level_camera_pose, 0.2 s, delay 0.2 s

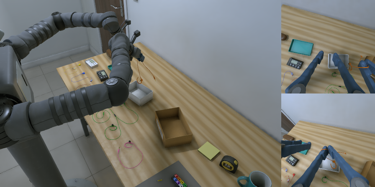R -21 637 1063, 38 69 61, 85 0 -52, 0. L -88 654 1162, 35 90 26, 60 0 -80, 34. Camera 917, -2 64 77, 100 4 0
R495659516538569561585500448000 L478663541535590526560500420034

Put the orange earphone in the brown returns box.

R496659512541570559582500443000 L470658537534591525558500418034
